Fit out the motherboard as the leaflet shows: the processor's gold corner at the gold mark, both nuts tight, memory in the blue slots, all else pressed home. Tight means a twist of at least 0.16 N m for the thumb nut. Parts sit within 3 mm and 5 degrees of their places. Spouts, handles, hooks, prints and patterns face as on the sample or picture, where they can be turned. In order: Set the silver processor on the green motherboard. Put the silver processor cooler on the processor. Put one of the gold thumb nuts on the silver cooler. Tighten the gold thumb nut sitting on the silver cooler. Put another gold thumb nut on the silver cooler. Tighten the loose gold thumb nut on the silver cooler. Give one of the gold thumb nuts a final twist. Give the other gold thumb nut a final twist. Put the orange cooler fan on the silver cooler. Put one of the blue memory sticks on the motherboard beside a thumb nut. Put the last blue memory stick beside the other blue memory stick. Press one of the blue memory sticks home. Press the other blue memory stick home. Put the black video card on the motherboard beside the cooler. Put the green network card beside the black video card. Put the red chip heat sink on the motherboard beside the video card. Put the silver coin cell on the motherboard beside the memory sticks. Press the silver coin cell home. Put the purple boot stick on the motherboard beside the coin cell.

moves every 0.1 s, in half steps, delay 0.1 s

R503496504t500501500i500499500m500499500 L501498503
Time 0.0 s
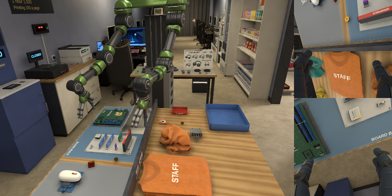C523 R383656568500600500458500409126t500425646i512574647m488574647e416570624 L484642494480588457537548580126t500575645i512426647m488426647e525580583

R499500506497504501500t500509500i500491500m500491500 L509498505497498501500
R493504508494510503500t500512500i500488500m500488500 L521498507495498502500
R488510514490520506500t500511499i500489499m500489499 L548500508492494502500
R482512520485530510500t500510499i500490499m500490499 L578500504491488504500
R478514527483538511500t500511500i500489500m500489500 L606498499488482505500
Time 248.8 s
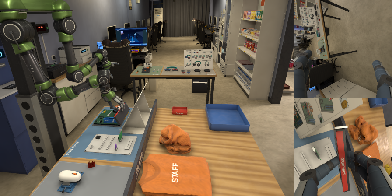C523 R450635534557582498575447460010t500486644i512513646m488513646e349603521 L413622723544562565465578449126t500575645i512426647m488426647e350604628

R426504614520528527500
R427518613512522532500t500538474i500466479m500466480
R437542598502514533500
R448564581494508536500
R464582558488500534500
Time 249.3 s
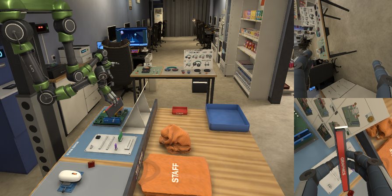C523 R436636556542591498572466440010t500486644i512513646m488513646e345603524 L413622723544562565465578449126t500575645i512426647m488426647e350604628

R476590535485494531500
R488576518490492522500
R492558507495494513500
R496532500
hold
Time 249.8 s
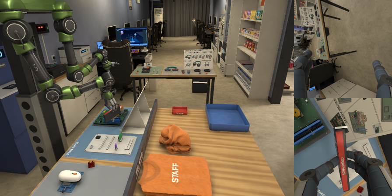C523 R431653565523597491579476444010t500486644i512513646m488513646e351602527 L413622723544562565465578448126t500575645i512426647m488426647e350604628

hold
hold
hold
B499501500
B493507500
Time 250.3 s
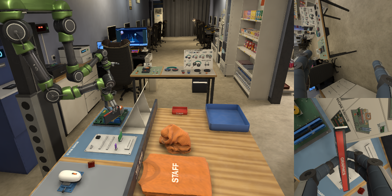C523 R431655564523597491580476444010t500486644i512513646m488513646e352602528 L413622723544562565465578448126t500575645i512426647m488426647e350604628

B483517501
R494496503498500499500 B473526501
B470528501
B474524501
B486513501
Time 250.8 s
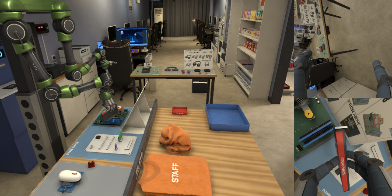C523 R423655575523597491580476444010t500486644i512513646m488513646e343602538 L405622733544562565465579449126t500575645i512426647m488426647e342604639

hold
hold
hold
hold
Rt500538475i500465478m500466479
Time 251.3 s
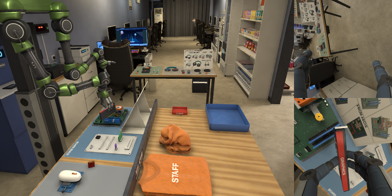C523 R421655578523597491580477444010t500486644i512513646m488513646e341602542 L402622736544562565465579449126t500575645i512426647m488426647e338604642

hold
hold
hold
hold
hold
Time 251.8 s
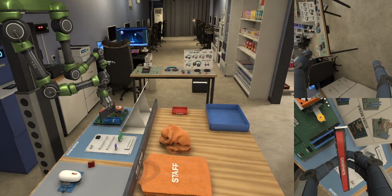C523 R419654580523597491580476445010t500486644i512513646m488513646e341602542 L401623738544562565466578448126t500575645i512426647m488426647e339604643

hold
hold
hold
R492498514500496500500
R489500528500492500500
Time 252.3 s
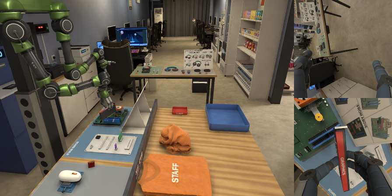C523 R420655579523597491580476445010t500486644i512513646m488513646e341602542 L401622737544562565466578448126t500575645i512426647m488426647e339604643

R483502559499486502500
R477504588498478504500 L500498496
R469504615498472504500
R464506631498468504500
R461506641498466504500
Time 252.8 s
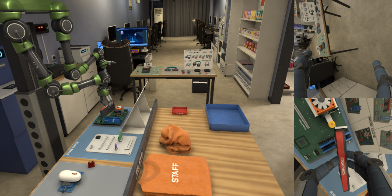C523 R417656592522597492586477454010t500486644i512513646m488513646e344601546 L402622737544562565465578448126t500575645i512426647m488426647e339604643

R459508640498466504500
R461516636498466504500
R463530626498468504500
R471556603498474504500
R477574572499482502500t500537476m500466478
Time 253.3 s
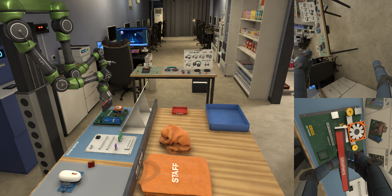C523 R410659620522598495594478476010t500486644i512513646m488513646e350596560 L401622737544562565466578448126t500575645i512426647m488426647e339604643

R485572540
R491558516502494501500
R496534503
hold
hold
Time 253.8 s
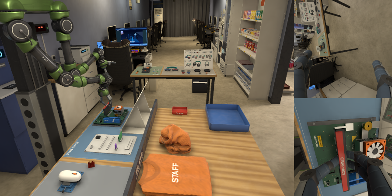C523 R407672630521598496596479484010t500486644i512513646m488513646e354591569 L402622737544562565466578448126t500575645i512426647m488426647e339604642

hold
hold
R499502497
R503508495499502502500
R503514495
R502514496
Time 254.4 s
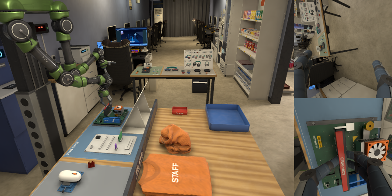C523 R407674629520598497597480484010t500486644i512513646m488513646e355591569 L401622737544562565466578448126t500575645i512426647m488426647e339604642

R501516498
R498516499
R499520497
R499524497
R499530497
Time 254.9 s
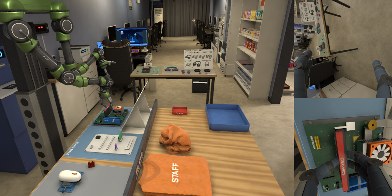C523 R408677629520598496597480483010t500486644i512513646m488513646e357589571 L402622737544562565466578448126t500575645i512426647m488426647e339604642

R500536496t500539472i500467481m500468482
hold
hold
R502532496
hold
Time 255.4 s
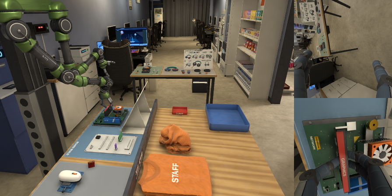C523 R408678629520598497596480483010t500488642i512514646m488514645e358588572 L400622737544562565466579449126t500575645i512426647m488426647e339604643

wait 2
R502518496
R502510496t500529483i500473487m500473488
R501504498t500510496i500490497m500490497
R501500498t500499500i500500501m500501500
R499498497t500499500i500502500m500502500
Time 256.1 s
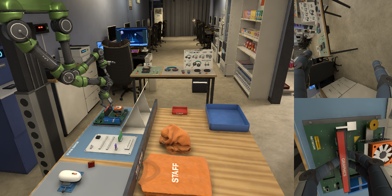C523 R408678629520598496596480483011t500487642i512515646m488515646e357589571 L401622737544562565466578448126t500575645i512426647m488426647e339605643

R499498497t500499500i500502500m500502500
R499496497
R499494497m500501500
R499482497t500501499
R498468495t500494503i500499500m500499501
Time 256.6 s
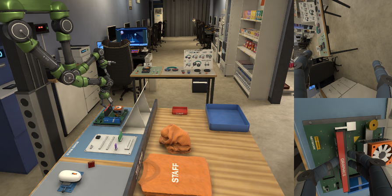C523 R408677629520598496597480483016t500484643i512517646m488517646e357589571 L402622737544562565466578448126t500575645i512426647m488426647e339604643

R505448482t500502500i500494498m500495499
R512438461t500516494i500484494m500485495
R527450426t500530484i500475488m500476488
R538474393t500496503i500505502m500504502
R548494371
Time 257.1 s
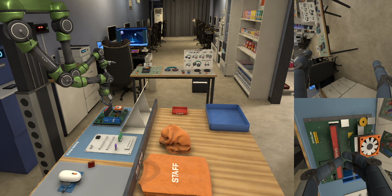C523 R410668624520598496597480483000t500496638i512503641m488504641e354592565 L402622737544562565466578448126t500575645i512426647m488426647e339604643

R553504362i500512505
R551506362
R551506362
R551506362499498497500
R553506362
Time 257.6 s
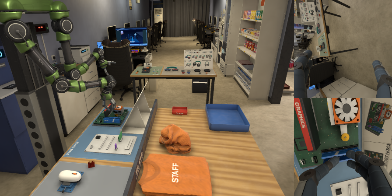C523 R421668598519598497597480483015t500483645i512515647m488515647e353596553 L402622737544562565466578448126t500575645i512426647m488426647e339604643

R552508360
R554506361
R552506360
R553506362
R553506362
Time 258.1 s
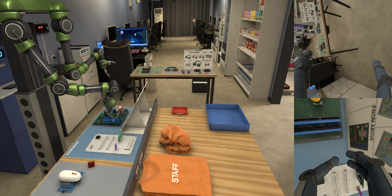C523 R432670570520598497597480484016t500483645i512515647m488515647e356597544 L401622737544562565466578448126t500575645i512426647m488426647e339604643

R553506362
R550508368
R543512380
R529520413
R516528450
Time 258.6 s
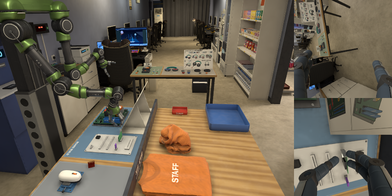C523 R443672543520598497597480484016t500483645i512515647m488515647e364593537 L402622737544562565466578448126t500575645i512426647m488426647e339604643

R505522478
hold
hold
R498500499
hold
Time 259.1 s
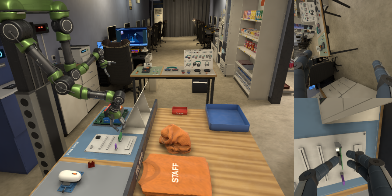C523 R445675537520598497597479484016t500483645i512515647m488515647e368592535 L401622737544562565466578448126t500575645i512426647m488426647e339604643

hold
R498506499
R498514499499502497500
R500524500
R498530499
R498530499
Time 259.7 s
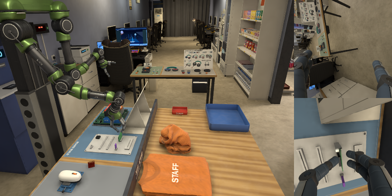C523 R445677537521598496596479484016t500483645i512515647m488515647e369591535 L402622737544562565466578448126t500575645i512426647m488426647e339604643

R496526498
R498516499
hold
hold
Rt500503500i500496500m500496500
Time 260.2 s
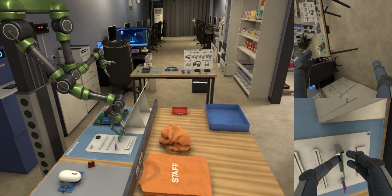C523 R446682537521598496596478483016t500483645i512515647m488515647e371590535 L402622737544562565466578448126t500575645i512426647m488426647e339604643

Rt500504500i500495500m500495500
Rt500504500i500495500m500495500
Rt500504500i500495500m500495500
Rt500504500i500495500m500495500
Rt500504500i500495500m500495500
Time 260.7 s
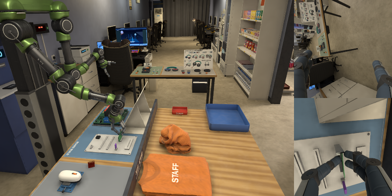C523 R446682537521598496596478483006t500487645i512510647m488510647e371590535 L401622737544562565466578448126t500575645i512426647m488426647e339604643

Rt500504501i500495500m500495500
Rt500500501i500499499m500499499
Rt500516491i500487493m500487493
Rt500531478i500475485m500475485
Rt500539467i500467478m500467478
